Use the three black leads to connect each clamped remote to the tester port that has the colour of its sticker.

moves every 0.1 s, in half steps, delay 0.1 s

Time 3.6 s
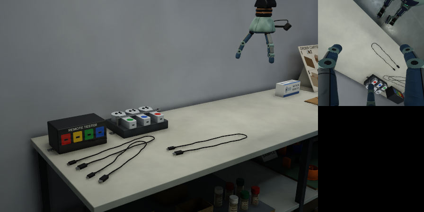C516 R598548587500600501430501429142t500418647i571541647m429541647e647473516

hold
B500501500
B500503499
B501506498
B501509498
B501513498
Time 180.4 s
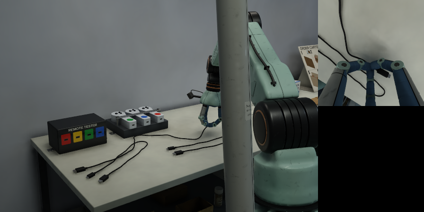C516 R551621587489599491576514564000t500494633i507502634m493502634e563517517

R521500490500550500500
R519500489500552500500
R520500488498552499500
R521500486498552499500
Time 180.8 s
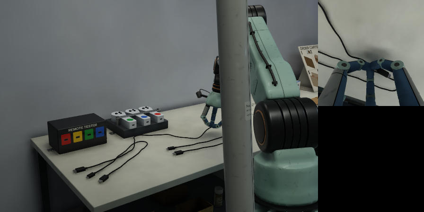C516 R555621585486599496594514530000t500494633i507502634m494502634e565513514

R521500486500552500500
R522500484500550500500
R523500480500550500500
R524502479500550500500
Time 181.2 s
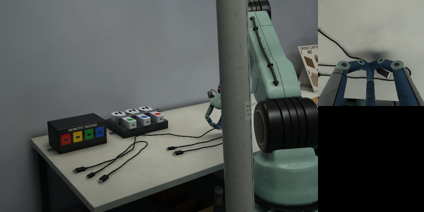C516 R560621582486599501599514491000t500494633i507502634m494502634e567508511

R525500477500552500500
R526502475498550499500
R528502471498550499500
R531502464498552499500
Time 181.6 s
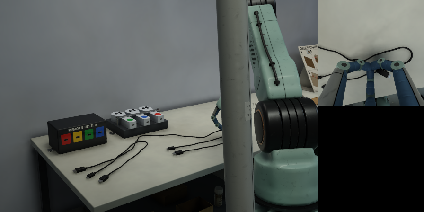C516 R566621577487599506588514454000t500494633i507501634m494502634e569503507

R535502457501550498500
R540504447501544498500
R545506438498534499500
R545506433498520499500
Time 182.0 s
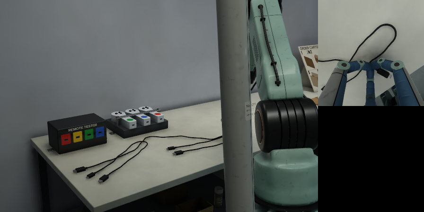C516 R573622568491599511565514425000t500494633i507501634m494502634e571497501

R541506436
R533506447
R524506465
R513504484
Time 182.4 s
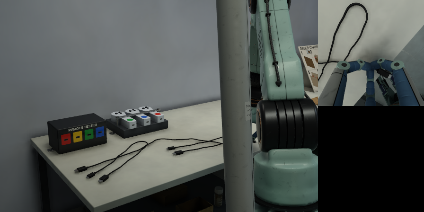C516 R583623554492599511558514420000t500494633i507501634m494502634e574492496

R503500495
hold
hold
hold
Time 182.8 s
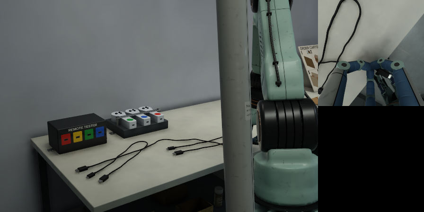C516 R584624552492599511558513420000t500494633i507501634m494502634e575491495

hold
R504504496
R507510490
R509514487
